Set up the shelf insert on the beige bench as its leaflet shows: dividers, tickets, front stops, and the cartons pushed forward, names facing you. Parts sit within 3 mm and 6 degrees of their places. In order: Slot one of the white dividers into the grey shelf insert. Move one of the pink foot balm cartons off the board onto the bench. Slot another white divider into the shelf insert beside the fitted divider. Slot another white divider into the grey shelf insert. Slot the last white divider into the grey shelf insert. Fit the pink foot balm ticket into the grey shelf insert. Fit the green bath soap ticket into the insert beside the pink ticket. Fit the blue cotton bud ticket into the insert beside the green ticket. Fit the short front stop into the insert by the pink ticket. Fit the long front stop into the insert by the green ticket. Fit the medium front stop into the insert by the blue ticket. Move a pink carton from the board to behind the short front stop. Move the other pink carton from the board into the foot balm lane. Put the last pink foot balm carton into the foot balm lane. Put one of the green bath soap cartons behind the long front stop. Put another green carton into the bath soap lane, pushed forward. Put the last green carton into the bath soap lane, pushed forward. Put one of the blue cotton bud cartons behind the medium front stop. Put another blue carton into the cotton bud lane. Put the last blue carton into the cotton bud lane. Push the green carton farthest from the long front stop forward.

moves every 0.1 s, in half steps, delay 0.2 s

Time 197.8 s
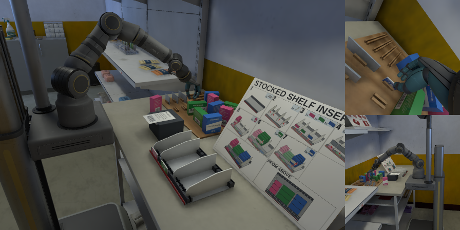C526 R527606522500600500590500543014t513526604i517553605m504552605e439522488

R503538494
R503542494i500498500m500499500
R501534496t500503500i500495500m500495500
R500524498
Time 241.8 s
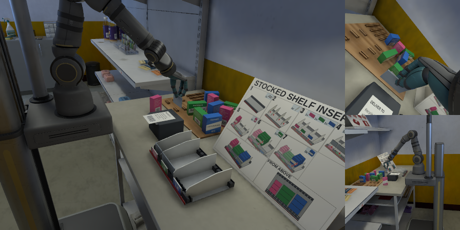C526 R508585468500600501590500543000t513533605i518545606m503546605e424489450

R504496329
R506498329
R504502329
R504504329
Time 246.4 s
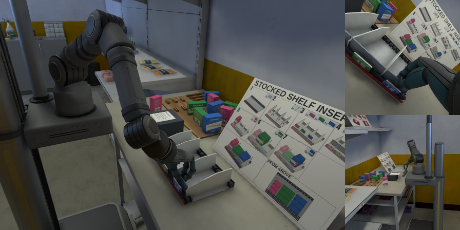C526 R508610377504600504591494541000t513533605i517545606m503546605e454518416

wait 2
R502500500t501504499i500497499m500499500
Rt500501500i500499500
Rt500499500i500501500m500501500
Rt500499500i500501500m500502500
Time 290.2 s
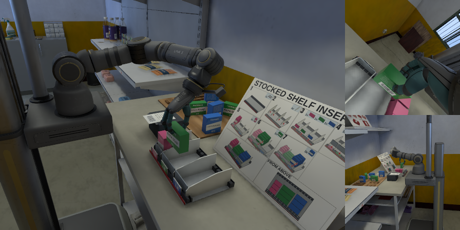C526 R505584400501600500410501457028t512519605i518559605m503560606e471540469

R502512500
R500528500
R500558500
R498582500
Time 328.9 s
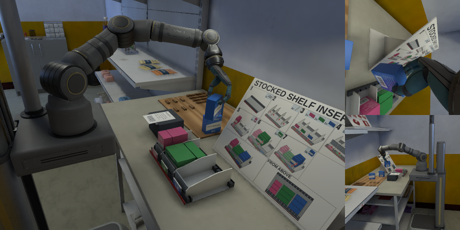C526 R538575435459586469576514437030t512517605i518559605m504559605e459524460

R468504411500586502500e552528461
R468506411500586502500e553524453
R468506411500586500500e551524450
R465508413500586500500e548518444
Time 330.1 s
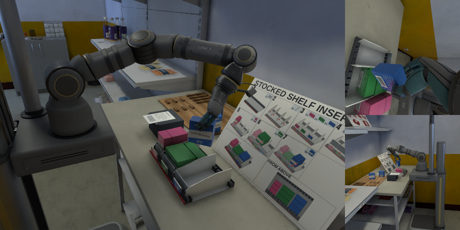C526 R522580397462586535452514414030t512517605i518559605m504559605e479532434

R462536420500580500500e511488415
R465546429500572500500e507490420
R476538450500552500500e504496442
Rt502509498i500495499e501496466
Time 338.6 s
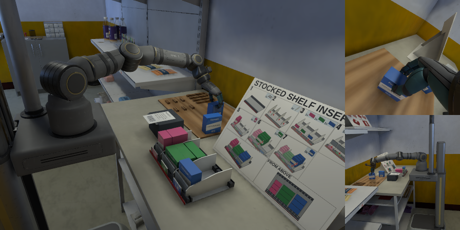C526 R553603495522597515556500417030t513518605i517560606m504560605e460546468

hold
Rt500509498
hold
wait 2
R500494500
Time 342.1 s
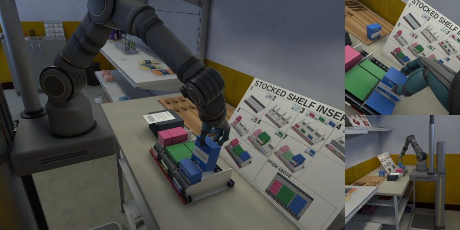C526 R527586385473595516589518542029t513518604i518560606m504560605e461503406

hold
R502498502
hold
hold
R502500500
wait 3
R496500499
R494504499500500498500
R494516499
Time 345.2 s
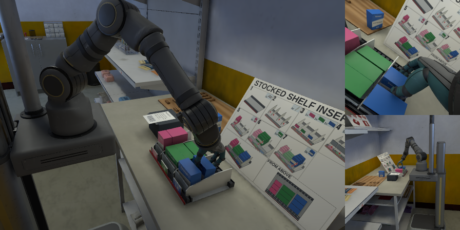C526 R526604385474595516589518542039t513513605i518565606m504564605e467509403

R500478500
R501470504500496500500i500501500
R505462525498486498500
R513456554497470496500t500498500i500502500m500503500
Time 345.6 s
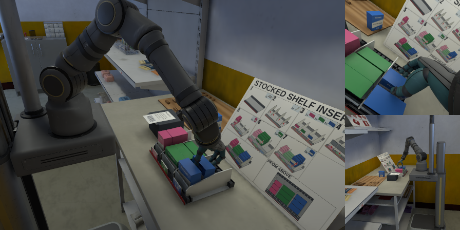C526 R526601385474595516589518542041t513512605i518566606m504565605e466508404

R520458590495452491500t500497500i500504500m500504500
R527464615495438489500
R529472631498428486500
R530476637498424486500e511504542
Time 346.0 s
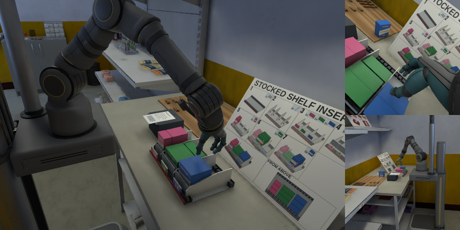C526 R528595395475596508579516559046t513510605i518569606m503569605e464505408

R529480641500422484500
R529484641500422484500
R529488641504422484500
R530492639504422484500
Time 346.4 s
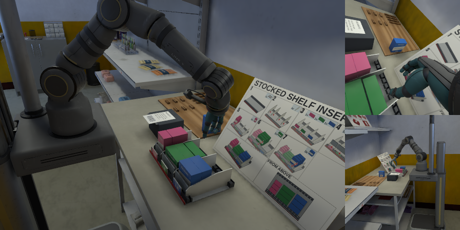C526 R533592416481598498550511586047t513509605i518570606m503569605e466506414

R532494639506422485500
R530496637508422485500
R530500637510422485500
R529506633512424487500
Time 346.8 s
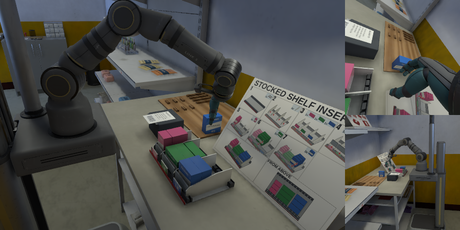C526 R538591438491599495511506599047t513509605i518570606m503569605e471512419

R526516621512432489500
R523524602509442491500
R515522569507460495500
R509514538504478497500
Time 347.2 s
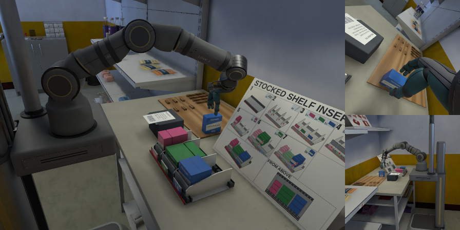C526 R543593459499600498470501595047t513509605i518570606m503569605e478525425

hold
hold
hold
hold
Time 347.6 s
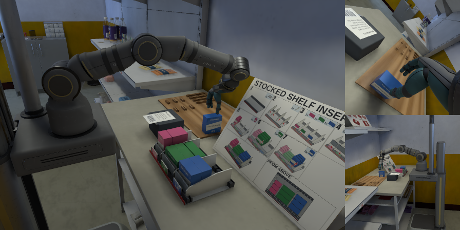C526 R544594462500600500464500593047t513509605i518570606m503569605e481531427

hold
hold
R498498498
hold
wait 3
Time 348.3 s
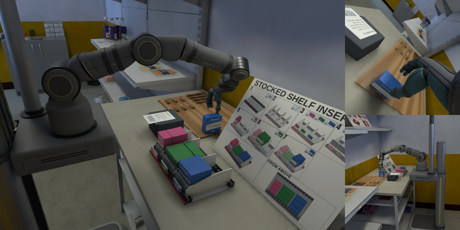C526 R543594462500600500464500593047t513509605i518570606m503569605e481531427

R500518498500502500500
R502536498
R502548498
R502544498t500503500i500498500m500497500
R500532498t500505500i500496500m500495500
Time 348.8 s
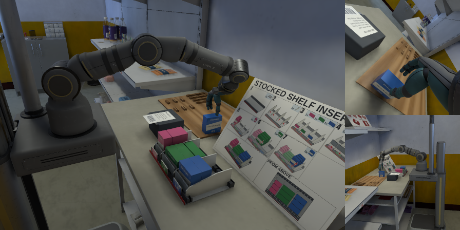C526 R544598462500600500465500594047t513509605i518570606m503569605e481532427

R500520498m500495500
Rt500504500i500495500m500495500
R500506500t500504500i500495500m500495500
R500502500t500505500i500494500m500495500
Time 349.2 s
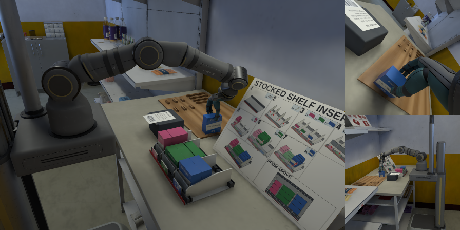C526 R544603462500600500465500594039t513514605i518566606m504564605e482534426

Ri500494500m500495500
Rt500505500i500493500m500499500
Rt500502499i500498499m500499499
Rt500507498i500496499m500498499
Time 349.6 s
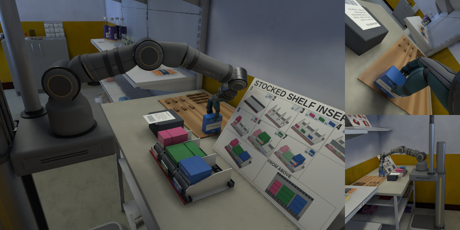C526 R544603462500600500465500594031t513516605i518560606m504560606e482534427

R500498500t500511498i500494499m500496499
R500494500t500510498i500494499
R500486500
R499474496500502498500
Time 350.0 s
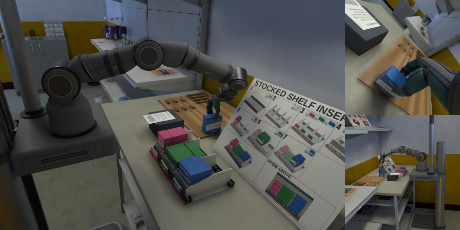C526 R544603462500600500465500594030t513518605i518560606m503560605e482534427

R489462478498514498500
R476450456498528498500e459402488
R457442428494546499500e436372477
R446442404494560499500e417364473
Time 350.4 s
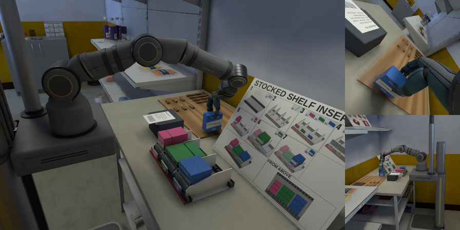C526 R543598460501600499470501595030t513517604i518559606m503560605e479527426

R443444385492572501500
R446450376490578501500
R453456373490580503500
R463460370489580505500
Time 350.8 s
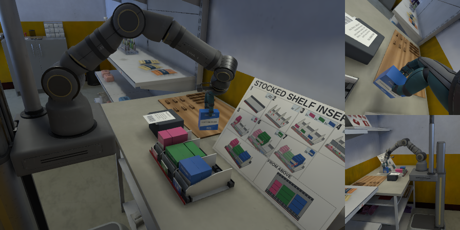C526 R535590444500600495504505600030t513517604i518559606m503560605e466507421

R475466368491578505500
R488470365491578505500
R500474363491578507500t502509499
R509480360491580507500
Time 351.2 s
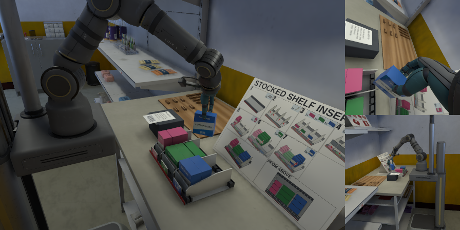C526 R530584424496600491545510589030t513517604i518559606m503560605e455498417

R517488361493578509500
R522498364493576507500
R523516378495566507500
R518532399495552505500
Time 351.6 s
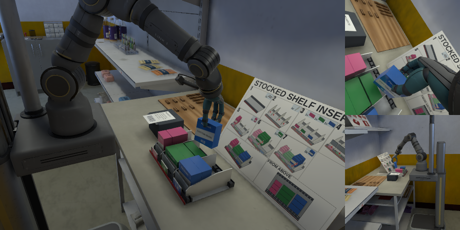C526 R531582402488599491577515562030t514517605i518559606m503560605e454497414

R511532435496534503500
R505520466
hold
hold
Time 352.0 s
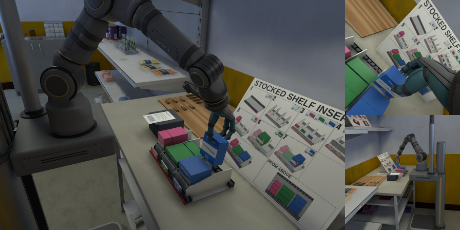C526 R534586389483598492589519543029t514517605i518559606m503560605e458500412

R500500500
hold
Rt500509498
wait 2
R502500502
hold
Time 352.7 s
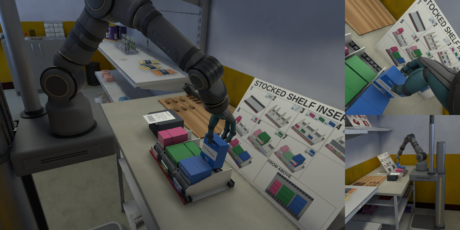C526 R533586389483598492589519542029t514517605i518559606m503560605e458500412

hold
R502514500502498498500
R502530498503496496500
R500550498
R500562500
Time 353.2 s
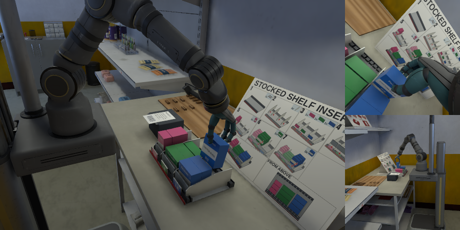C526 R534587389484598492589518542029t514517605i518559606m503560605e459500412

R498568500
R498568500
R498556500
R498540500
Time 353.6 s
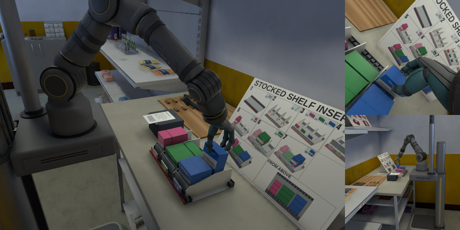C526 R534596389485599493588517544029t514517605i518559606m503560605e462503410

R500524500
R498514500t499507499i499496499m500498499
R500508500t500502500i500499500m500499500
R502502500t500499500i500501500m500501500
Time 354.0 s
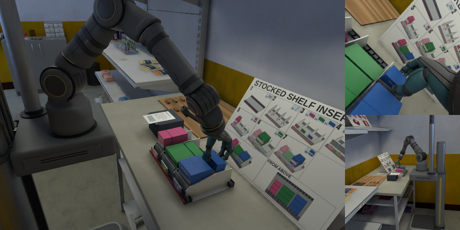C526 R533603389485599493588517544029t514517605i518559606m503560605e464505409

Rt500499500m500501500
Rt500498500i500502500m500502500
Rt500498500i500503500m500503500
R502500500t500497500i500504500m500504500
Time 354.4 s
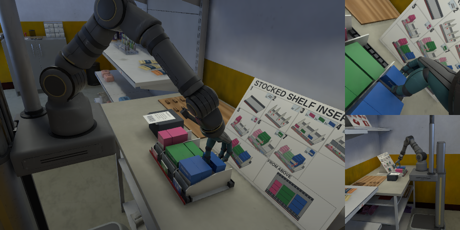C526 R534603389485599493588517544033t513515605i518561606m503561605e464506409

hold
hold
R502494502
R502488502t500499500i500502500m500501500
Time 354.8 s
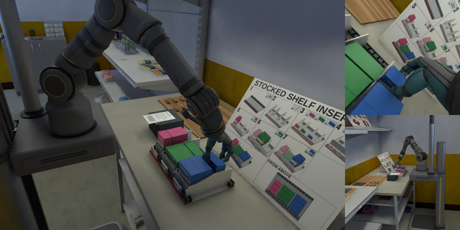C526 R534603389485599493588517544039t513513605i518565606m503565605e464506409

R500480502i500501500
R496472503
R482460516497500504500
R463450533497502510500
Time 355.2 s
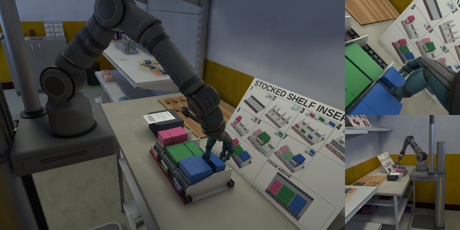C526 R534602389485599493588517544041t513512605i518566606m503566605e463505409

R438454558492502517500t500501500
R419472576489502523500
R417504578489502523500e451468550
R426528569491502521500
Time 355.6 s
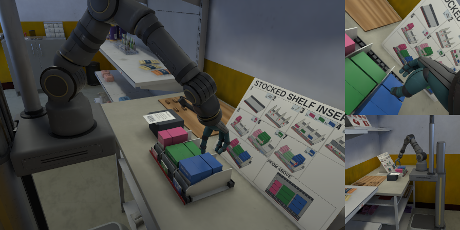C526 R528595394480598491588522542041t513512605i518566606m503566605e456498415

R451532546
R472522525
R491510509497500504500
hold
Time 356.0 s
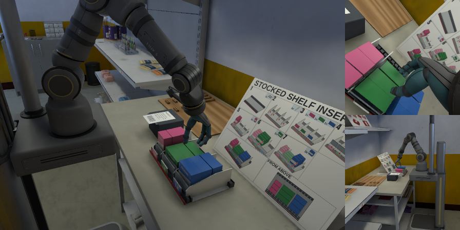C526 R517598404471595486586532540040t513513605i518566606m503566605e452496420

R500500500
hold
R500500500
R500508500
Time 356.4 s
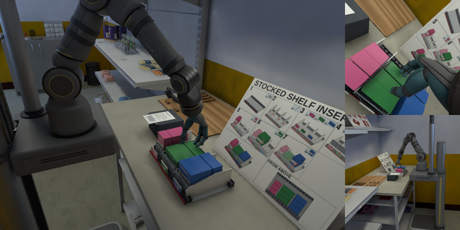C526 R516598405470594485585534540040t513513605i518566606m503566605e452496420

R500516500
R500520498
R500516498
R502510500
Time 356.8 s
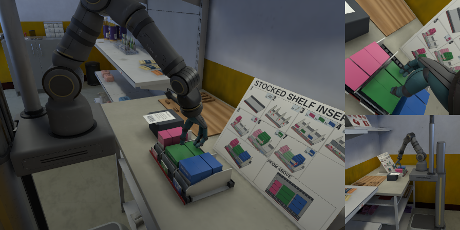C526 R516600405470594486585534540040t513513605i518566606m503566605e453497420

hold
R500502502
R496502501
R496502503i500501500
R494502503
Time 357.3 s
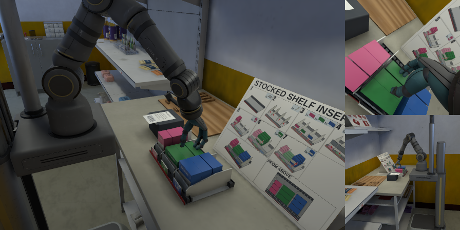C526 R516601405470594486585533540040t513513605i518565606m503566605e454497420

R496502503
R496502503i500502500
hold
hold
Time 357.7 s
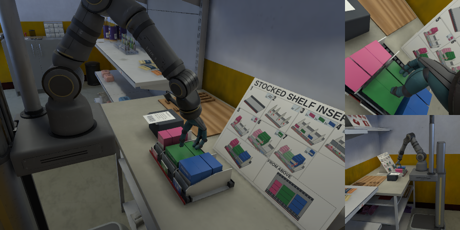C526 R515601405470594486585533540040t513513605i518565605m503566605e453497420

R498502502
Ri501502500
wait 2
R500496500
R500490500502500500500
R502490498512504504500
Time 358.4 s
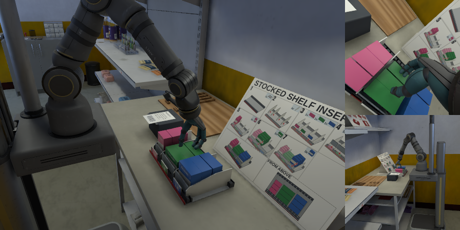C526 R515601406470594486585533540040t513513605i518566605m503566605e453497420

R503492496524506505500i499500500
R505496495533510509500i500499500
R505498495537510509500
R505498495539512509500i500499500
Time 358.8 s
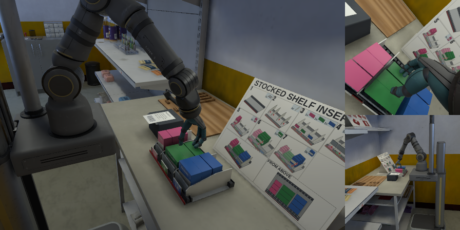C526 R515600406468594492586532541041t513513605i518567605m503566605e454497418

R503498494539512509500
R503500494539512509500
R503502496537512509500
R503508496527508506500
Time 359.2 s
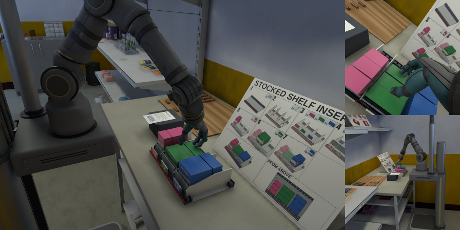C526 R515600406464592513587528542040t513513605i518566605m503566605e458500413

R502514498
R500514500
hold
hold
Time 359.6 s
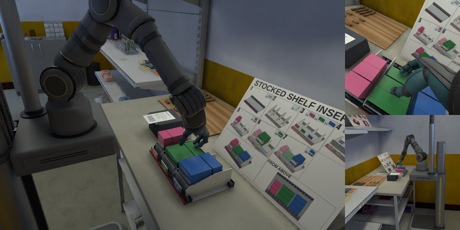C526 R515601406462588528587525542040t513513605i518566605m504565605e462503410

R496504501500500502500
R496504503
R494504503m499502501
R493504505
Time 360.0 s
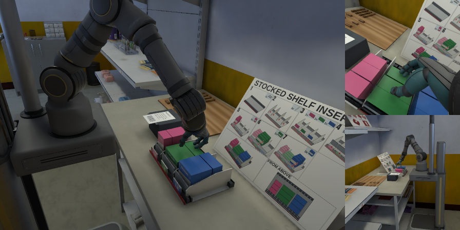C526 R515601406462588529588524542040t513513605i518566605m504565605e462503410

R493504505
Rm500503501
hold
Rm500504502
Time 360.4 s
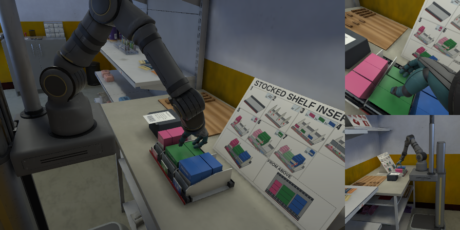C526 R515601406462588529588525542040t513513605i518566605m503564604e461503410

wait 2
R497504504
R495504505m500505502
R495504507
R495504507
R495504507m500505502
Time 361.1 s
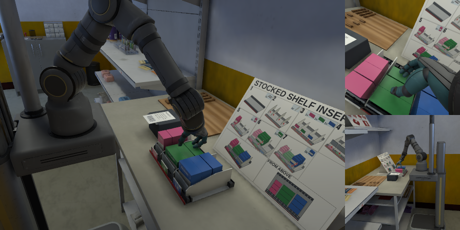C526 R514601406462588529588525541040t513513605i518566605m503565605e461502410

hold
hold
Rm500505502
hold
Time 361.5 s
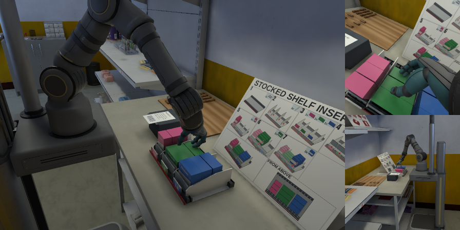C526 R514601407462588529588525542040t513513605i518566605m504565605e460502410

Rm500506501
R500504502t500498500i500502500m499508501
R500494500500500500500t500492500i500508500m499515500
R502482500498498502500t500487500i500513500m499523499
R510478499485494508500t500487500i500513500m499526498
R520480501467488518500i500508500m499522498
R528482500454484524500m500505499
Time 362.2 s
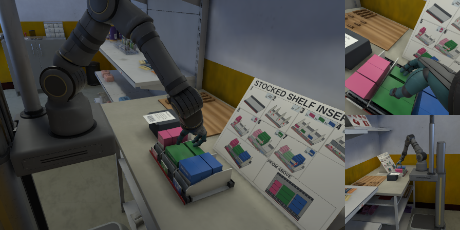C526 R514599407462588528587525542060t513504605i518575605m503578605e459501411

R532484500448482527500m501492501
R532484500446480527500m501489502
R532486500446480529500m500492501
R532486500446480529500m500496500
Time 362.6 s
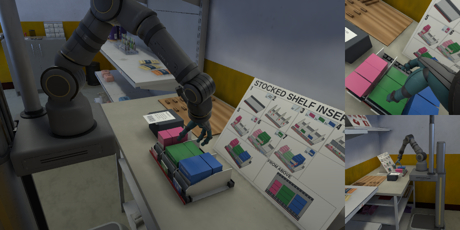C526 R517597406449586505580544541073t513498605i518580605m503587605e462503418

R530492500448480527500
R520516499461486519500
R508544499e530540532
R498568498
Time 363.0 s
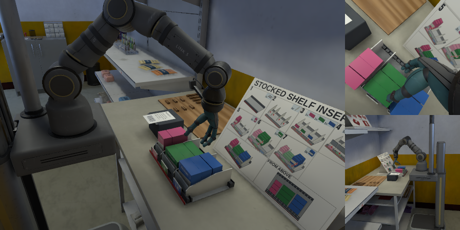C526 R521595405438575477567566533070t513498605i518580605m503581605e467509426

R495574495498498502500
R493560495
R492538497
R494518499
